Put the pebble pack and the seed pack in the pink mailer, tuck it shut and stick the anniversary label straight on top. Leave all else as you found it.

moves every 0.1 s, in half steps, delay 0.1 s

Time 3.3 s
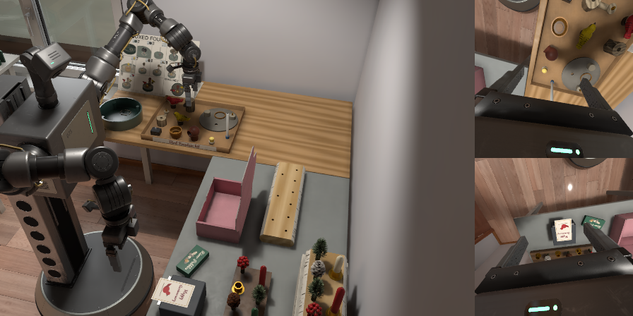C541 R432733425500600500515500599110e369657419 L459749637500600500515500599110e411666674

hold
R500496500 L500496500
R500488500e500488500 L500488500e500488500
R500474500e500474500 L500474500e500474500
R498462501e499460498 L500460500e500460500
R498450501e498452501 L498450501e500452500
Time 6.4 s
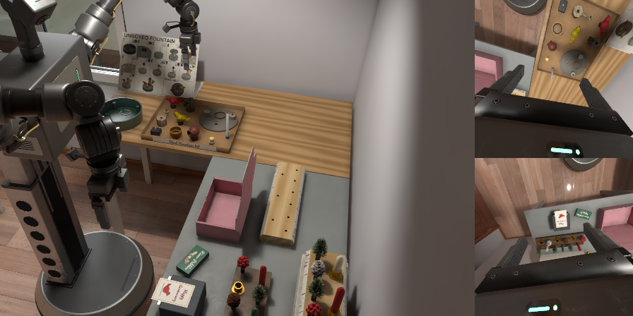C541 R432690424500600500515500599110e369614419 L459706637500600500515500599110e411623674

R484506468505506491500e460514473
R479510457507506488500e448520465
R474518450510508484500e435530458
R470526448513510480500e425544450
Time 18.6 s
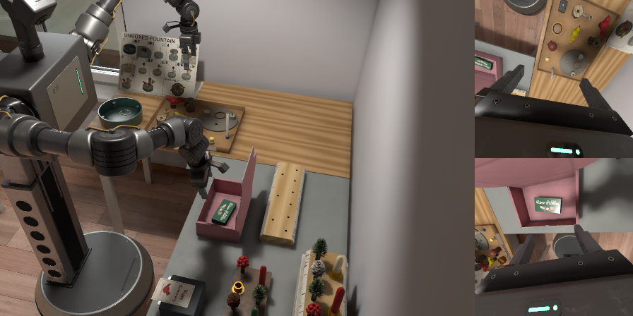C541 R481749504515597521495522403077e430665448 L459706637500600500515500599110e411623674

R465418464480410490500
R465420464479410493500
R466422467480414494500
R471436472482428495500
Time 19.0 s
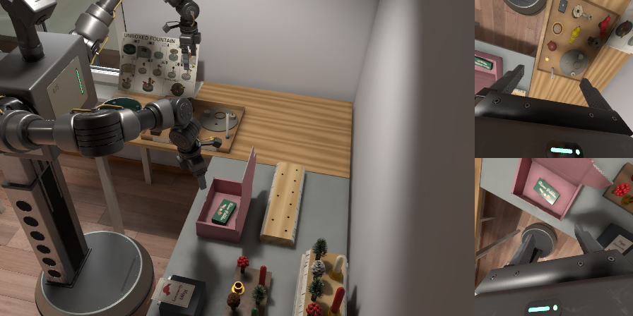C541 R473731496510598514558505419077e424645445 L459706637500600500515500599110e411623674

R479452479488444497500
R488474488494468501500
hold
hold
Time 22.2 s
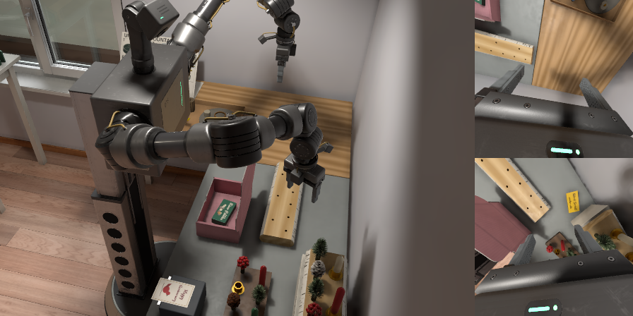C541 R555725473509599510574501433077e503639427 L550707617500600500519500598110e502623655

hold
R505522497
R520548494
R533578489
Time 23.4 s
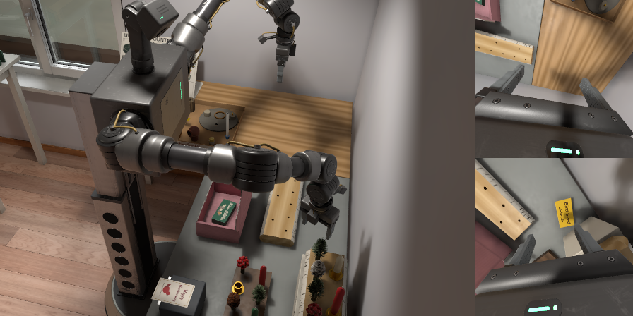C541 R573766467508599511574501433077e516669436 L549706617500600500519500598110e502623655

R541594487498500496500
R531580490
R521562493
R512534496
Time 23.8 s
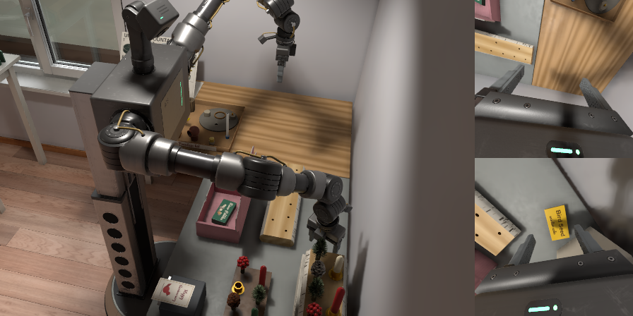C541 R579782465509599510575500433077e519683443 L549706617500600500519500598110e502623655

hold
R500500500
hold
hold
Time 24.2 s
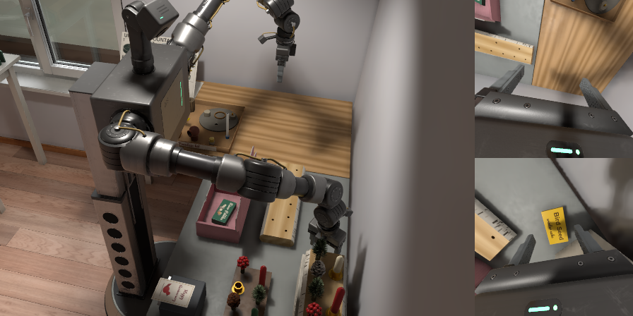C541 R580784465509599510574499433077e519684444 L549706617500600500519500598110e502623655

R500516500
R500536500
R500552500501502502500
R501556502e495558521
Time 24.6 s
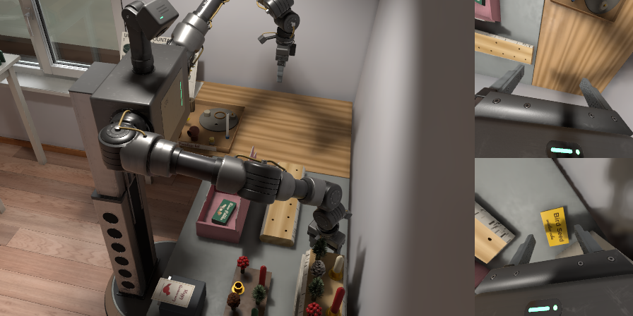C541 R580789465509599510574500433077e519689446 L549706617500600500519500598110e502623655

R500556500e492562520
R500556500499500498484
R500548500
R500538500
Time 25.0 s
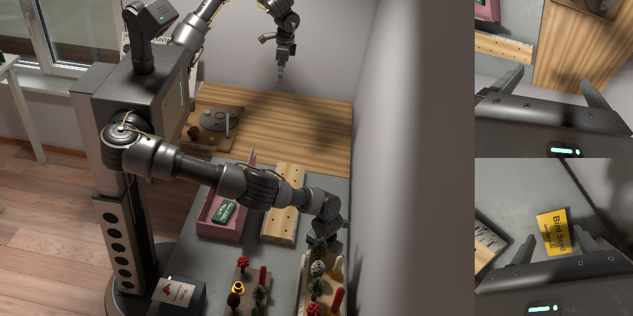C541 R580800465509599510574500433061e518700450 L549706617500600500519500598110e502623655

R500520500
R500508500
hold
hold
hold
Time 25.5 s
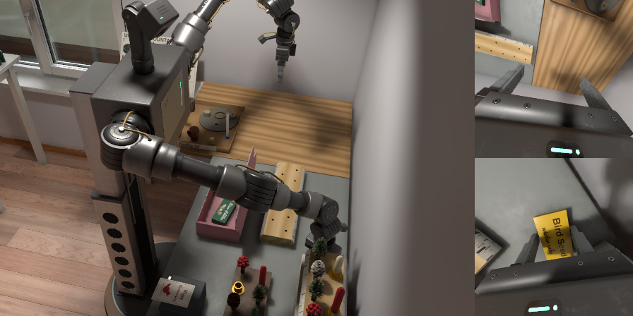C541 R580803465510599510574499433061e518702452 L549706617500600500519500598110e502623655

hold
hold
R500500500500500500497
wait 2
R500500500500500500497
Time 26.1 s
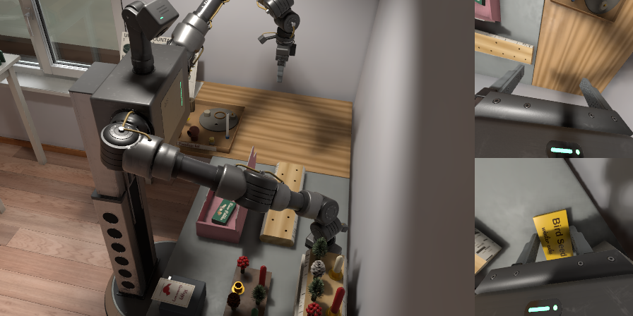C541 R580803465510599510574499433058e518702452 L549706617500600500519500598110e502623655

hold
R498498501500500500497
hold
hold
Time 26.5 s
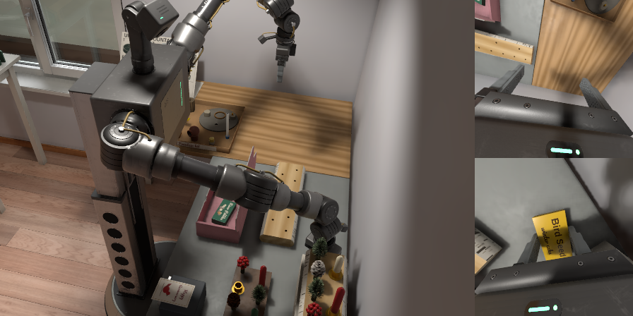C541 R580803465510599510574499433054e518702452 L549706617500600500519500598110e502623655

R498486505
R495464516
R493434533
R489412547
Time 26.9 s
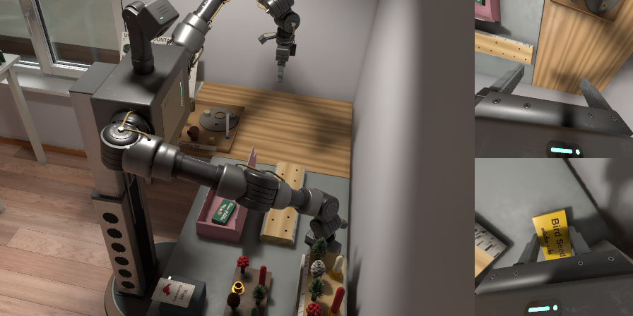C541 R579797468510599510574499433054e519696449 L549706617500600500519500598110e502623655

R489396556500496500500
R486392559501492502500
R486394559501486502500
R487394561501482502500
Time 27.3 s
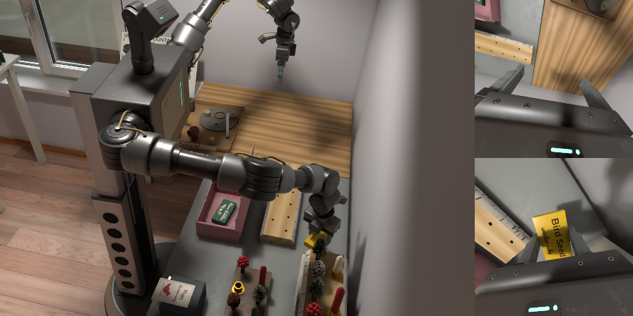C541 R577777479509599510577500436054e520681446 L549706617500600500519500598110e502623655

R487394561500480500500
R487394561500480500500
R486396562500480500500
R487394561501480502500
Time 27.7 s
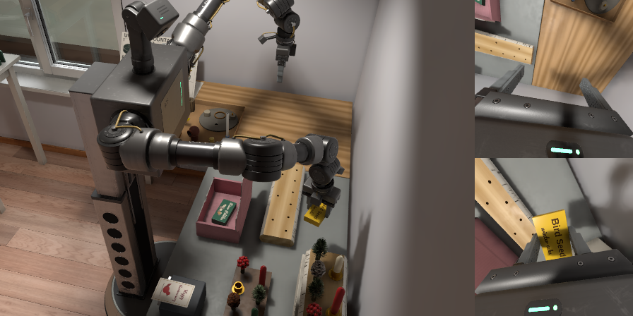C541 R575759489508599511584499445054e520670449 L549706617500600500519500598110e502623655

R487394561501480502500
R486394559501480502500
R485394560500480500500
R486394559500482500500
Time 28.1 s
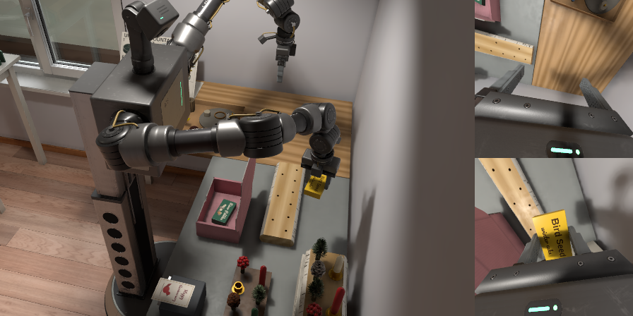C541 R572739501506599513590500457054e519657455 L549706617500600500519500598110e502623655

R488406554500486500500
R490424544
R494452526
R497476511
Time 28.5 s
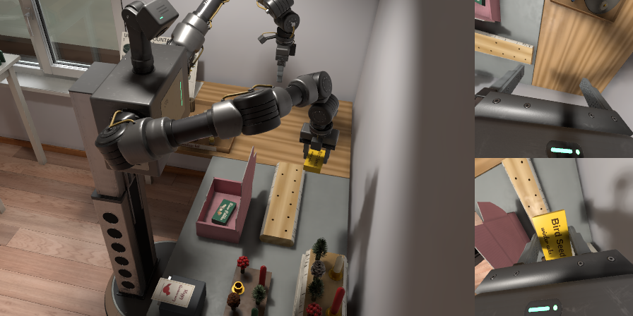C541 R570721511505599513593500464054e516644465 L549706617500600500519500598110e502623655

hold
hold
hold
hold
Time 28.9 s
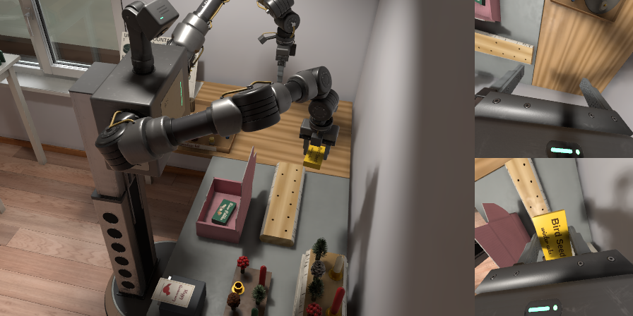C541 R570720511505599513593500464054e516643465 L549706617500600500519500598110e502623655

B494500500
B483500499
B470500498
B459500497
